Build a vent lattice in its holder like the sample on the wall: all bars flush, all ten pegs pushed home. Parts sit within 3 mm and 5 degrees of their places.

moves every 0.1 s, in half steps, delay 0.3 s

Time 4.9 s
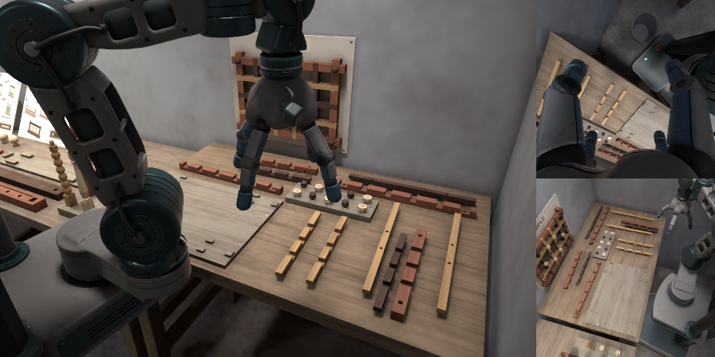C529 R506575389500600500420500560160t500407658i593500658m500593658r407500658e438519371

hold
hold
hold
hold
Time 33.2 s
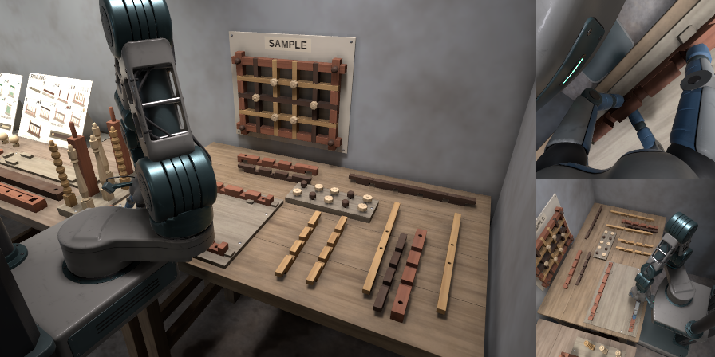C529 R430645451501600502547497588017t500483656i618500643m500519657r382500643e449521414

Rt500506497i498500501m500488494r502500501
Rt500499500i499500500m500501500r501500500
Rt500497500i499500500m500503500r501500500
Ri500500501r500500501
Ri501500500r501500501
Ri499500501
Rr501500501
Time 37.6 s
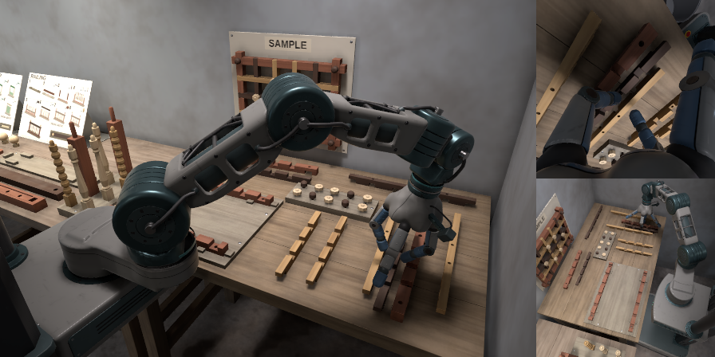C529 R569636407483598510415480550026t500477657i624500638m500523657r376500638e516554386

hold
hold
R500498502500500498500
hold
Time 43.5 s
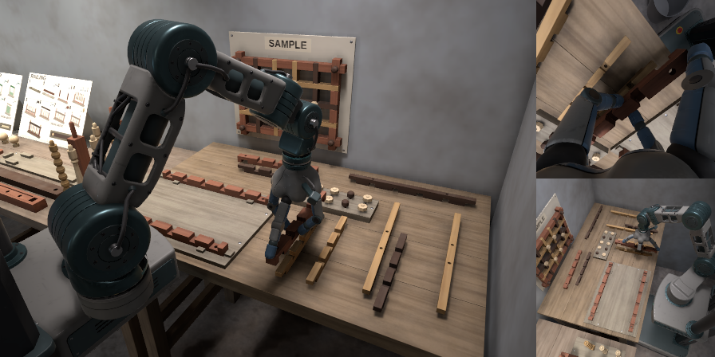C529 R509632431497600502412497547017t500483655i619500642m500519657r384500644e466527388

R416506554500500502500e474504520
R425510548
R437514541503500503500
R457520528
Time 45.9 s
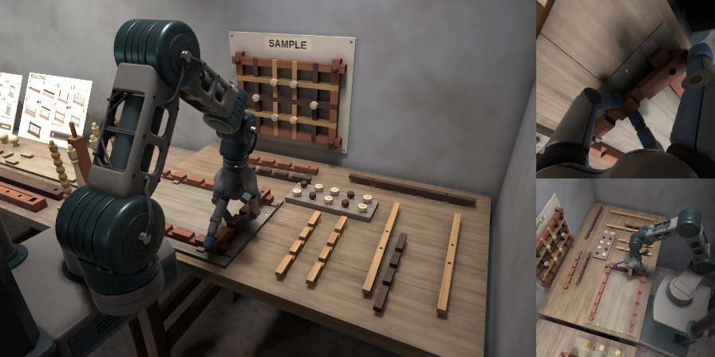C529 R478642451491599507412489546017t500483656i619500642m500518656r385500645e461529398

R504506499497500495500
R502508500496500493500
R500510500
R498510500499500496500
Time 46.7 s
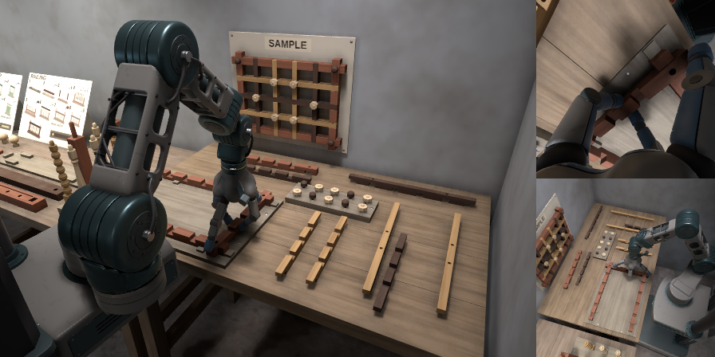C529 R478645450497600504412495547017t500483656i619500642m500518656r385500645e460530400

hold
R500500500t500519490i495500504m500465475r505500503
Rt500507497i498500501m500487493r502500501
Rt500499500i499500500m500501500r499500500
Rt500498500i499500500m500503500r500500501
hold
Ri501500500r499500499
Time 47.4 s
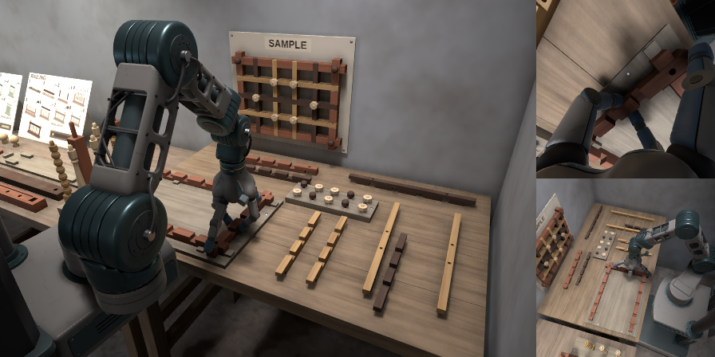C529 R478645450497600504412495547019t500481656i620500641m500520657r384500645e460530400

hold
Rt500500499i500500501r500500499
Ri499500501r501500500
Rr501500500
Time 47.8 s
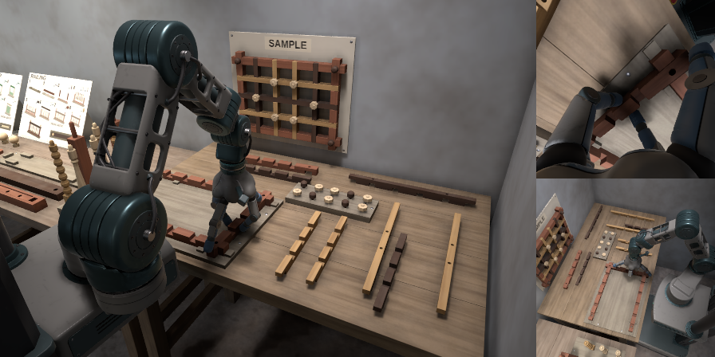C529 R478645450497600504412495547023t500480656i621500641m500522657r383500644e459530400

Rr503500501
Rr503500502
R500492502
R498482502t500496502i504500497m500501501r493500495
R498468511500502502500t500500501i502500498m500495498r493500495
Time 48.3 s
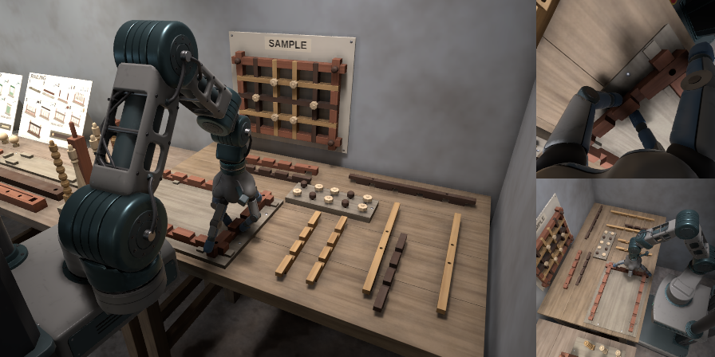C529 R478645450497600504412495547023t500479655i620500641m500522657r384500644e460530400

R497460523500508502500t500504498i496500504m500489495r500500501
R495462552500518502500t500500501i502500498m500501501r496500496
R493472577501526504500m500505502
R494482592501534504500
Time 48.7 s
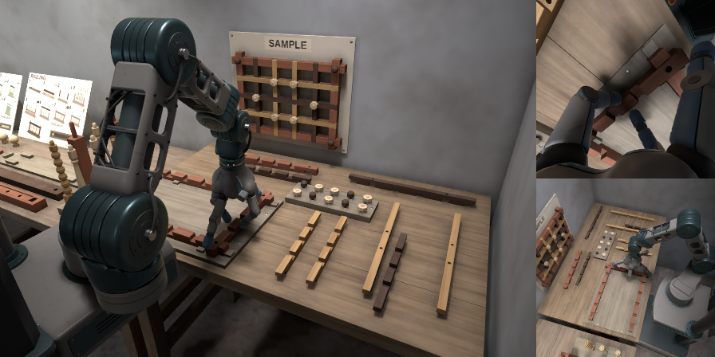C529 R477640452496600505412495548023t500478657i622500640m500520656r379500641e459528398

R498490593501536504500i502500498
R501496588503538503500t500499500e514532554
R504498583503538503500
R505498579504536501500
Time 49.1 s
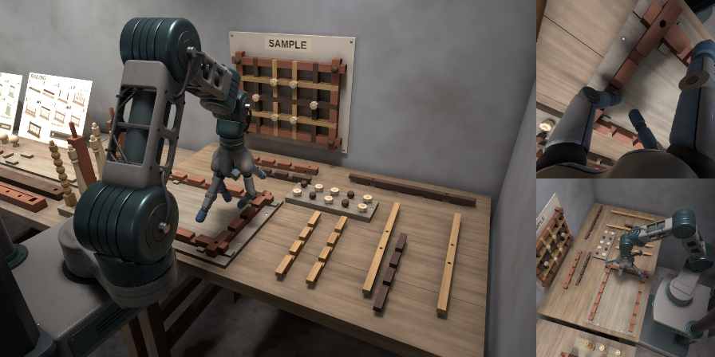C529 R476635468495600506425493565025t500478657i624500638m500522657r376500639e462531409

R508500580504536501500
R511502575504538501500
R512500573504538501500
R516500572504538501500
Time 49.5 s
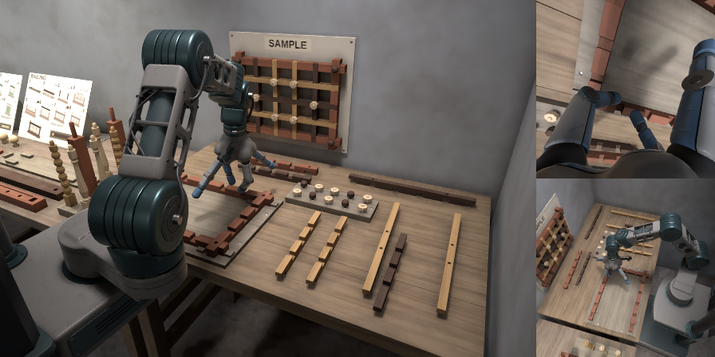C529 R477634486495600508446490583027t500477657i624500638m500523657r376500638e465537420

R518500572504538501500
R520500571506536501500
R524500570506536501500e512532546
R526500570504538501500
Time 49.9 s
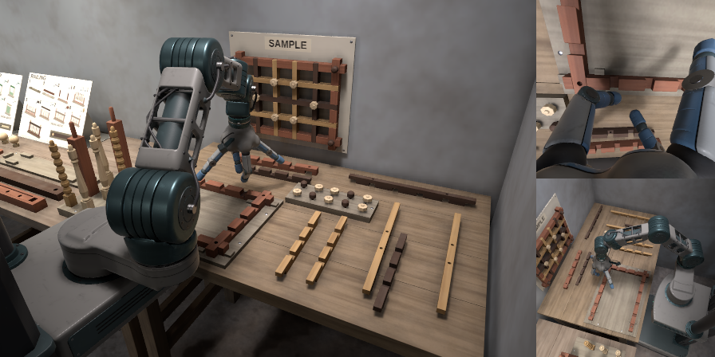C529 R481634502497599511472488595027t500477657i624500638m500523657r376500638e469542431

R528500572504538499500
R531502575506536499500
R535502576506536499500
R542504577506536499500
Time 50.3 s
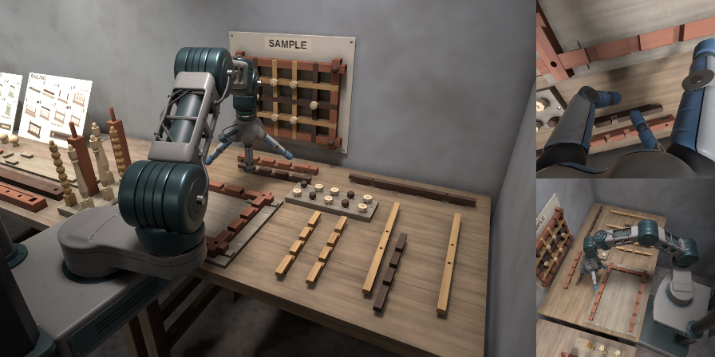C529 R486634517500599515499485599027t500477657i624500638m500523657r376500638e472549442

R544506578504536499500
R542512570504530499500e512542561
R538516559503524497500e505540552
R527522539503516497500e503534534
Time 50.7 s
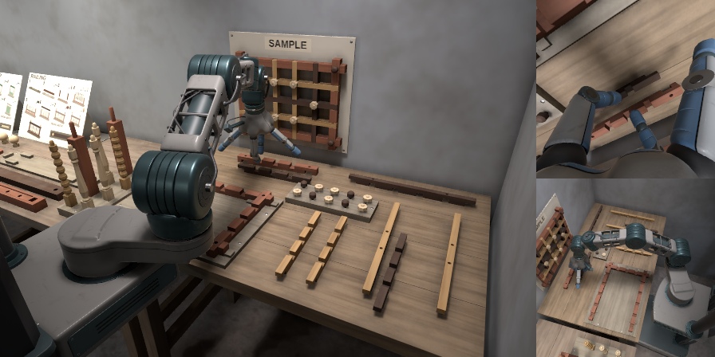C529 R494635534504599517526483595027t500477657i624500638m500523657r376500638e475556457

R515526523503508497500e502524518
R508518508
hold
hold
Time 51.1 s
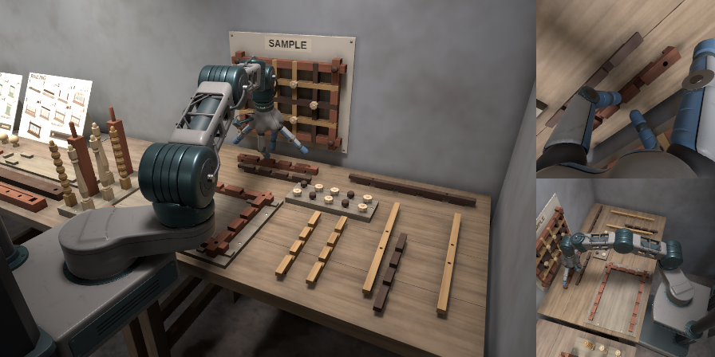C529 R501639545508598517541481589027t500477657i624500638m500523657r376500638e476563466

R500500498500500500500
hold
R500512500
R500524498
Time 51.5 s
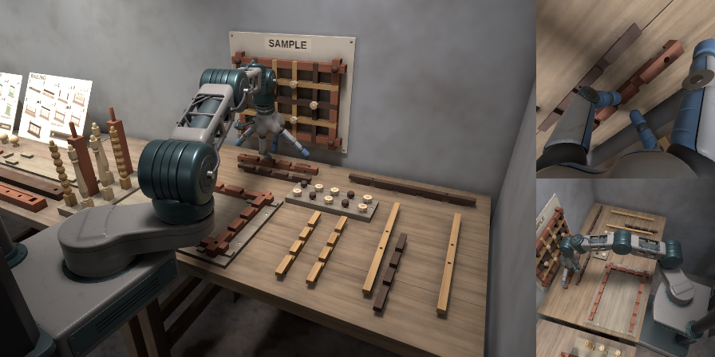C529 R502640546508598518541480589027t500477657i624500638m500523657r376500638e476564466

R500528498
R500524500
R500520500
R500516500
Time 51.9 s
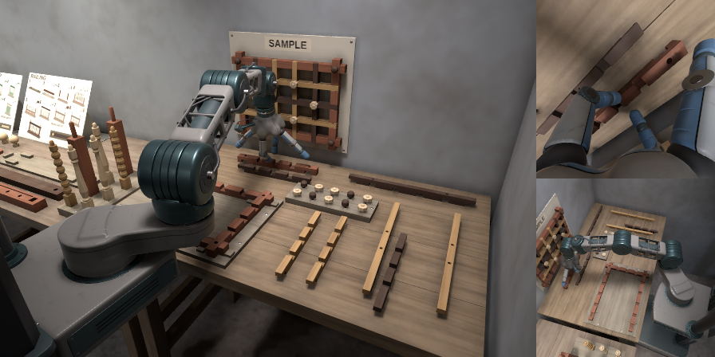C529 R502644545508598518541480589027t500477657i624500638m500523657r376500638e476565466

R500508500
hold
hold
Rt500505500m500495500
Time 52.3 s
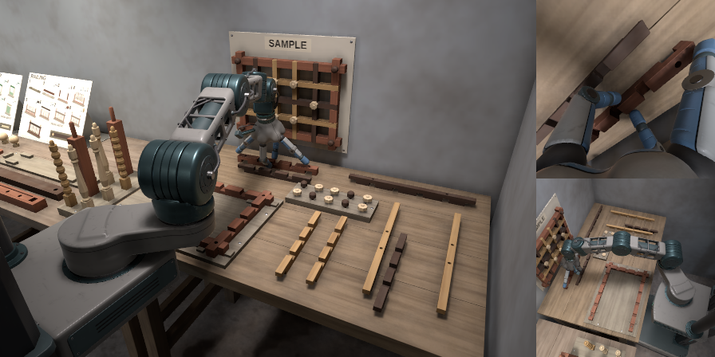C529 R502648545508598518541480589027t500477657i624500638m500523657r376500638e477567466

hold
Rt500505500
Rt500505498i499500501m500492497
Rt500516491i495500505m500475486r503500503
Rt500525484i493500506m500463473r506500506
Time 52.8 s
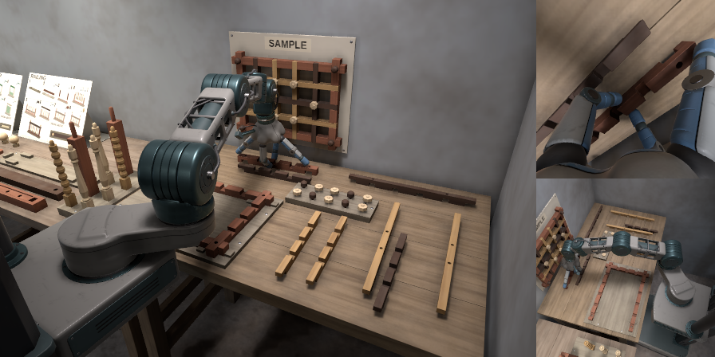C529 R502648545508598518541480589022t500480658i624500638m500521658r376500638e477566466

Rt500523485m500465475r507500506
Rt500523486i493500505m500465476r508500506
Rt500524485i493500505m500463474r507500506
Rt500526483m500461471r507500505
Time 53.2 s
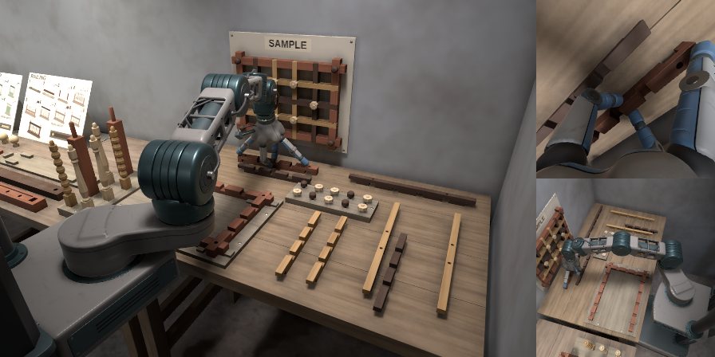C529 R502648545508598518541480589018t500482657i620500642m500519657r379500641e477567466

Ri493500505r507500505
R500488498
R500466498
R490446494500496500500
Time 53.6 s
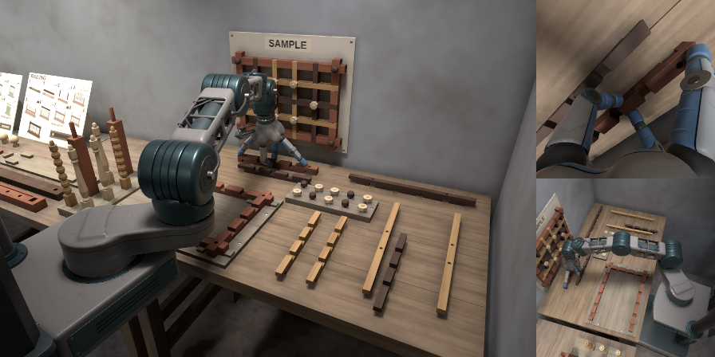C529 R502648545508598518541480589017t500482656i618500643m500518657r382500643e477567466

R470436484500490500500
R446442469498482500500
R425458457498472500500e472462449
R416476453498466500500i493500505m500460470r507500505
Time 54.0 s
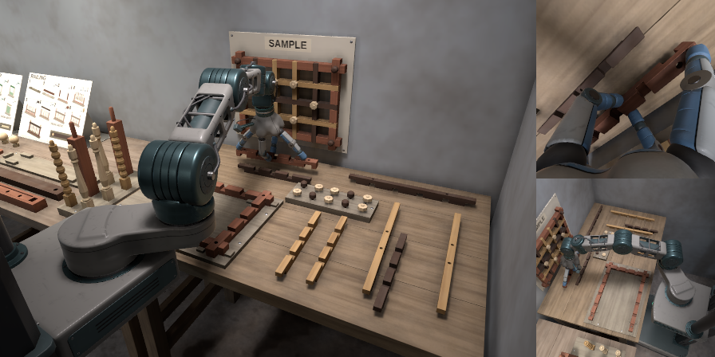C529 R499638544508598518538480590017t500482656i618500643m500518657r382500644e475560463

R416488453498464500500
R419494457498464500500
R421498456496462501500
R423498458496462501500
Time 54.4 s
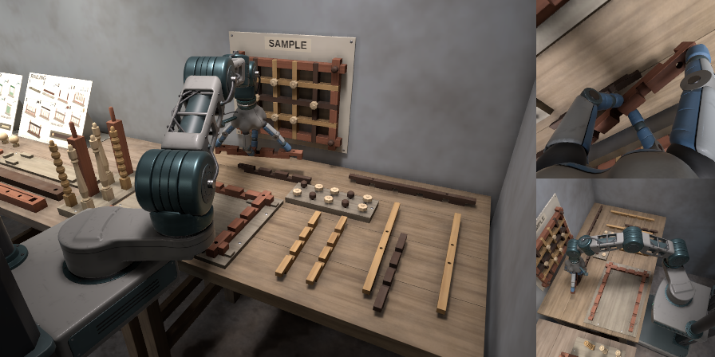C529 R482632535504598519516480597017t500482656i617500643m500518657r383500644e469552452

R425500459496464501500
R428500461498464500500e475486469
R428500463498464500500
R430498460498464500500
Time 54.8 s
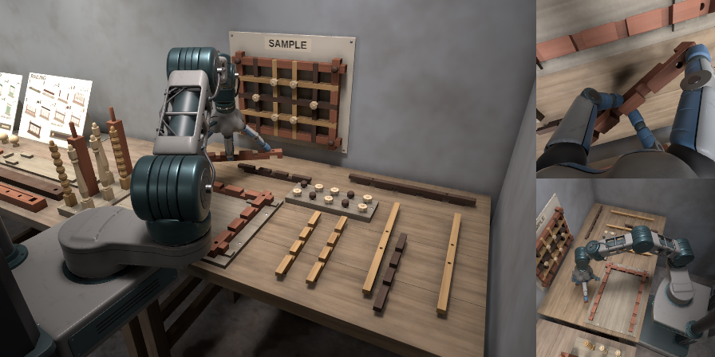C529 R465632526499598518489482598017t500482656i617500643m500518657r383500644e463547445

R430498462498464500500
R430500462498464500500
R428500461496462501500
R426500461496462501500
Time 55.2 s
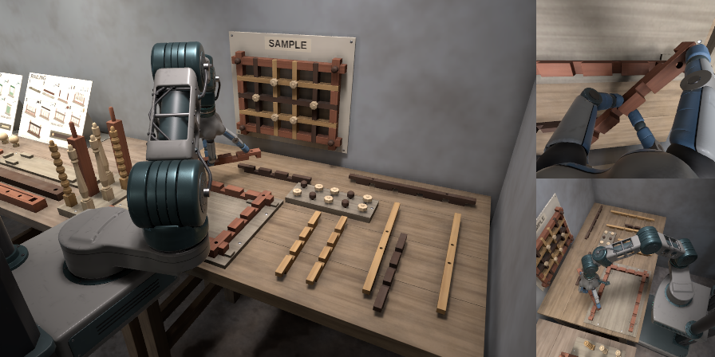C529 R450632517495598516463483591017t500482656i617500643m500518657r383500644e457543439

R426498461498464500500e472492477
R423500460500464500500
R421500456498464498500
R419502457498464498500e475472497
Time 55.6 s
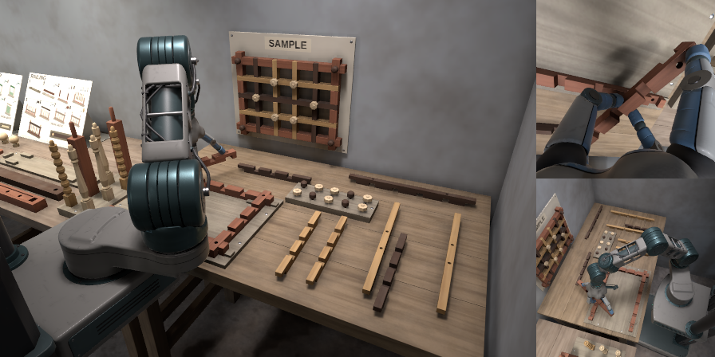C529 R434632509490599513440484578017t500482656i617500643m500518657r383500644e451541435

R419504457498466498500e476468501
R423508460498470500500e477478505
R432512462498474500500e479486505
R449518472500480500500e482490510
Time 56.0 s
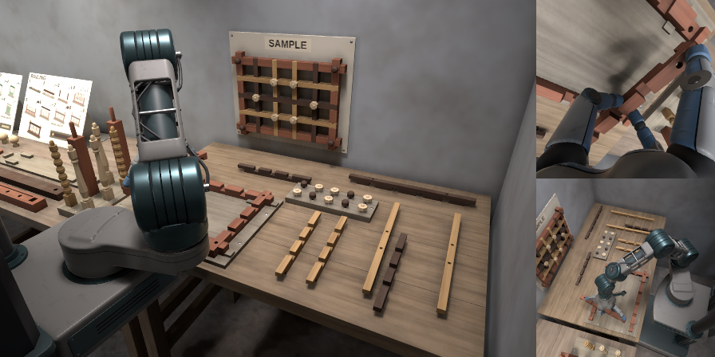C529 R417632500489599509421485560017t500482656i617500643m500518657r383500644e446536433

R467522483500488500500e486496511
R484518491
R495510495
R498502498
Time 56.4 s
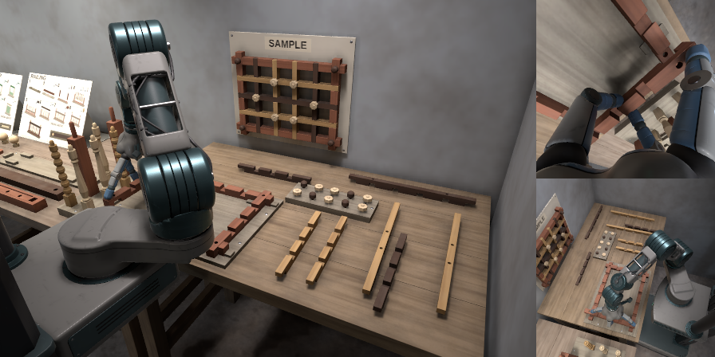C529 R405636494488599507413486547017t500482656i617500643m500518657r383500644e441534435

hold
hold
R502502500500498502500
R502506500504498507500
R502508500506500507500
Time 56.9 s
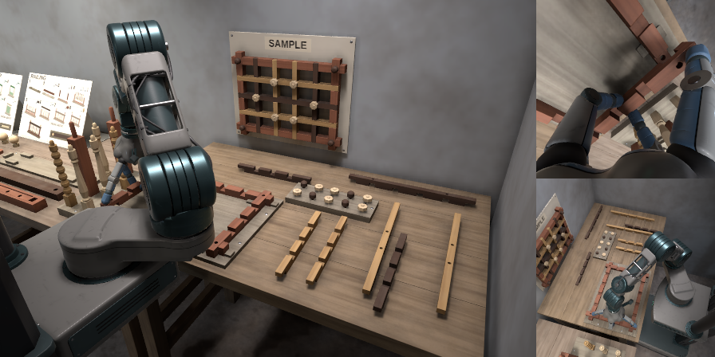C529 R404637493487599507413486547017t500482656i617500643m500518657r383500644e441534435

R502508500503500505500
R500510500500500502500
R500512500
R500512500
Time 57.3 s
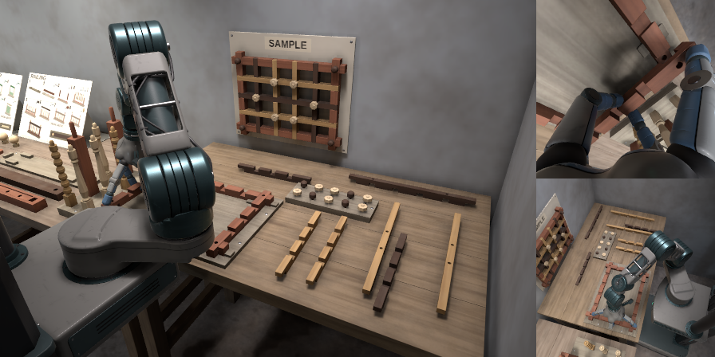C529 R404639493484598509413481546017t500482656i617500643m500518657r383500644e442534434

R500510500
R502508500
R505504497
R507502496
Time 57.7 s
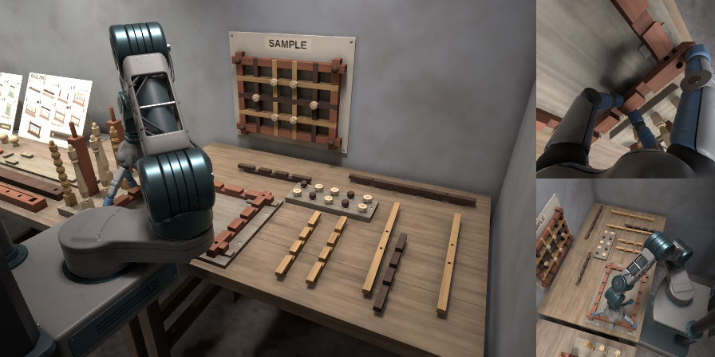C529 R404641493483598509413481546017t500482656i617500643m500518657r383500644e442535436

R505502495t500526485m500460469r507500505
R505502495
R507502496500500498500
R508504498497500497500
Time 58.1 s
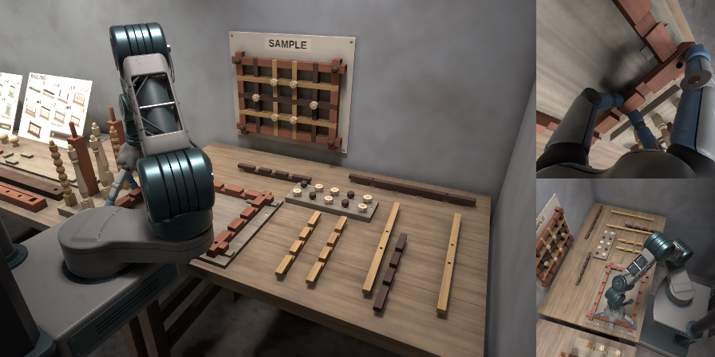C529 R405642493483598509413481546017t500482656i617500644m500518657r383500644e442535435

R506508499496500493500
R504510499496500493500t500524485i493500505m500461471
R500512500496500493500
R500512500t500523486m500462472
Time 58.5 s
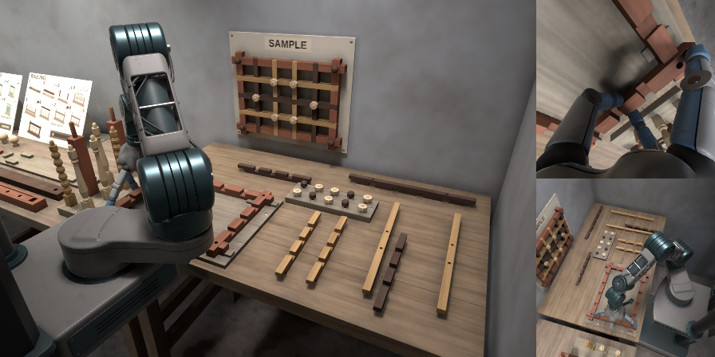C529 R405643493484598508413482546017t500482657i617500644m500519657r383500644e441535436

R500510500
R500506500
hold
hold
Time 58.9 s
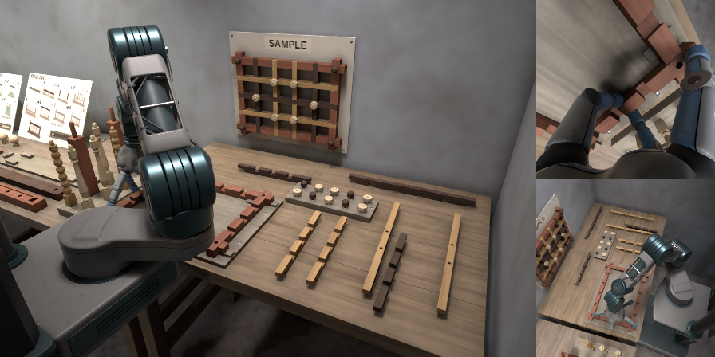C529 R405645493488599506412486546017t500482657i617500644m500518657r383500644e440536438

R502502500
Rt500518490i495500504m500470481r505500504
Rt500506497i498500501m500489495r502500501
Rt500499500i499500500m500501500r501500500
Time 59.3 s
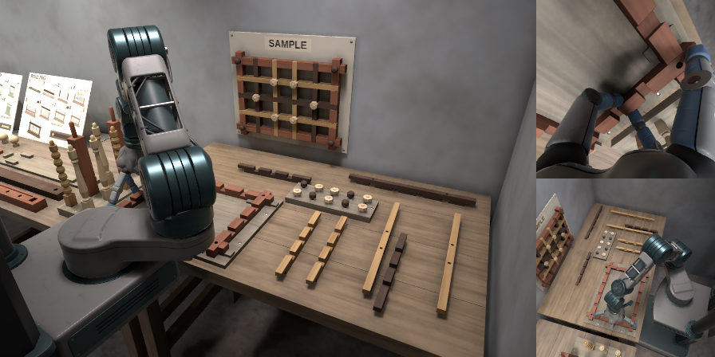C529 R405645493488599506412487546017t500482657i617500644m500518657r383500644e440536438

Rt500497500i499500500m500503500r501500500
Rt500497500i500500501m500503500r500500501
Ri499500501m500502499r499500500
Ri499500501r501500501
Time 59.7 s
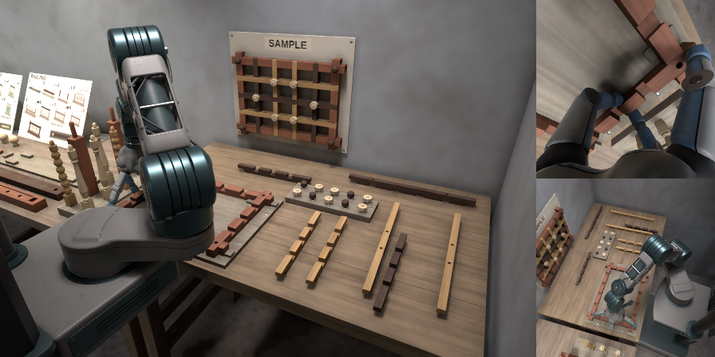C529 R405645493488599506412486546022t500480657i618500643m500521658r383500643e440536438

Ri499500500r500500499
R500502500i499500501r499500499
Ri498500501r502500501
Ri498500502
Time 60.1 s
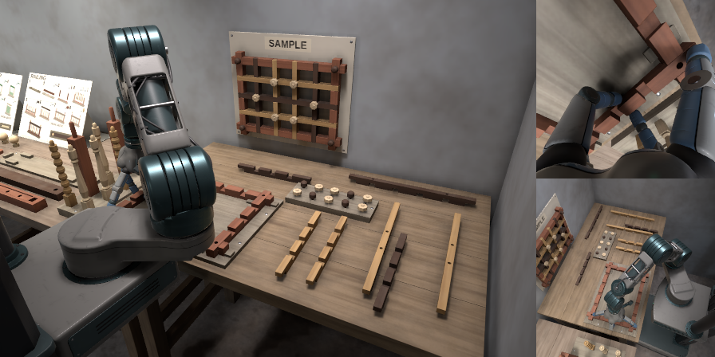C529 R405645493488599506412487546026t500478657i618500643m500523657r382500643e440536438

Rr503500503
Ri498500502r503500503
R500500500i497500502
R500492500i497500502r501500501
R502484500t500501501i505500496m500498501r495500495
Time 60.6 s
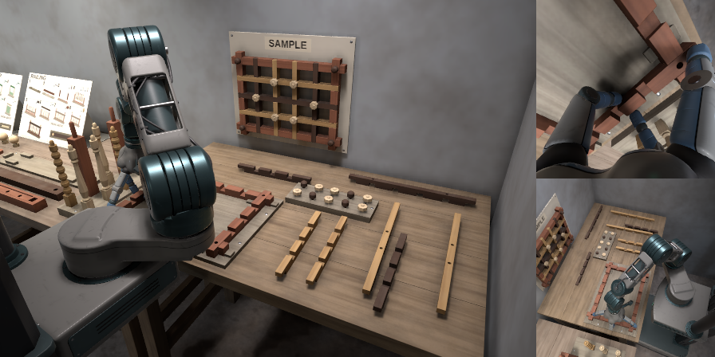C529 R405645493488599506412487546026t500478657i618500643m500523657r382500643e440536438

R509470502500504498500t500504498i506500496m500494497r495500495
R524460507500508498500t500512494i501500500m500483491r499500499
R551460517500518498500t500501500i503500497m500501500r496500497
R577470526498528498500t500503499i501500499m500495498r499500500
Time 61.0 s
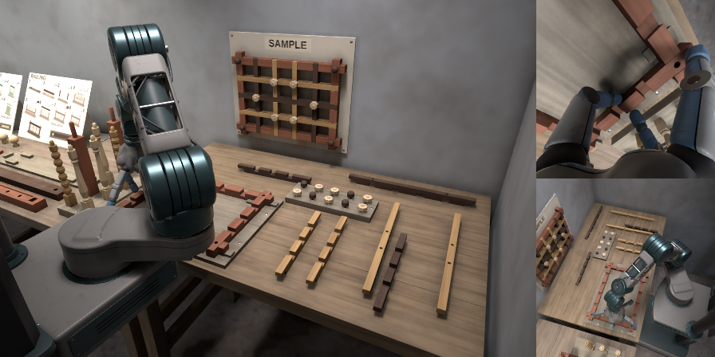C529 R406641493489599506413487547023t500479657i621500641m500521657r380500641e441535436

R590482529498534498500t500505498i499500501m500492497r506500504
R591490531497538497500t500510495i493500505m500485493r507500506
R589496529497540497500t500506497m500490495r507500505e528510504
R584500526498538498500t500490505i504500496m500513507r494500495
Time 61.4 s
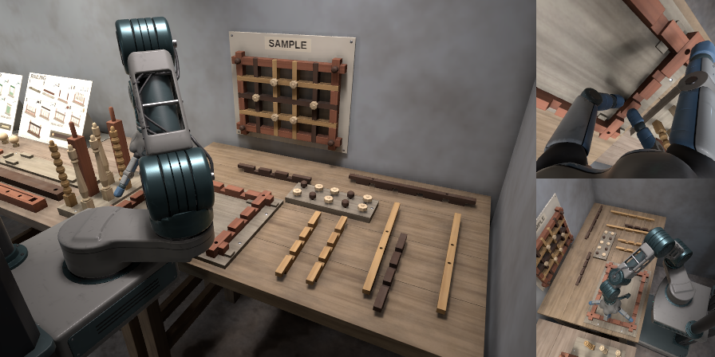C529 R421635497491599507423489562009t500485654i622500640m500513653r379500641e447532435

R581500525498538498500r492500493
R580500527497538497500i507500495
R577500526497538497500i503500497
R577500524498538498500
